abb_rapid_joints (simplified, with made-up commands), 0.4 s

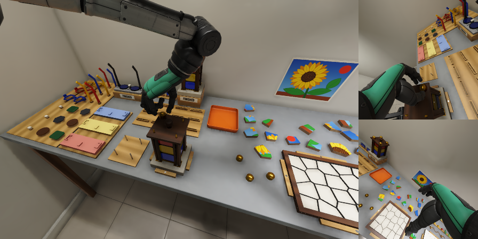R joints 126 80 -64 109 -87 105 -151, 408 -364 418, 1 0 -100, 100 -1 1, 96, tips 15 -12 123, 21 106 124, 4 106 125, -13 107 122, -28 104 102. L joints 137 14 -125 91 115 -104 159, 482 121 193, 0 0 -100, 18 -98 0, 25, tips 15 -27 124, 23 -67 125, 7 -67 125, -10 -40 66, -21 -39 59. Torso joints 207. Base. Head 9 33. Camera 161 13 461, 72 13 -68, 15 -99 -3
T_ROB_R: MoveAbsJ [125.6,80.0,-63.8,108.8,-87.3,104.9,-150.9], v10, fine, tool0;
T_ROB_R: g_MoveTo 96.0;
T_ROB_R: Set_thumb [14.9,-12.0,123.1];
T_ROB_R: Set_index [21.1,105.7,124.2];
T_ROB_R: Set_middle [3.9,106.3,125.3];
T_ROB_R: Set_ring [-12.5,106.7,121.6];
T_ROB_R: Set_little [-28.1,104.4,102.2];
T_ROB_L: MoveAbsJ [137.1,14.4,-125.3,90.8,114.9,-104.2,158.7], v10, fine, tool0;
T_ROB_L: g_MoveTo 25.2;
T_ROB_L: Set_thumb [15.1,-26.7,124.2];
T_ROB_L: Set_index [23.3,-66.7,125.2];
T_ROB_L: Set_middle [6.6,-67.2,124.9];
T_ROB_L: Set_ring [-9.6,-40.4,66.1];
T_ROB_L: Set_little [-21.4,-38.7,59.1];
Set_torso [207.5];
Set_base [0.0,0.0,0.0];
Set_head [8.6,33.3];

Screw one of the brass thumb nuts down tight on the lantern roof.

T_ROB_R: MoveAbsJ [125.6,80.1,-63.7,108.8,-87.2,104.9,-150.9], v10, fine, tool0;
T_ROB_L: MoveAbsJ [133.7,11.8,-127.3,82.2,124.7,-107.2,172.5], v100, fine, tool0;
T_ROB_L: g_MoveTo 25.5;
T_ROB_L: Set_thumb [14.4,-27.1,124.4];
T_ROB_L: Set_ring [-9.7,-40.5,65.5];
T_ROB_L: Set_little [-21.1,-38.7,58.9];
Set_base [0.1,0.0,0.0];
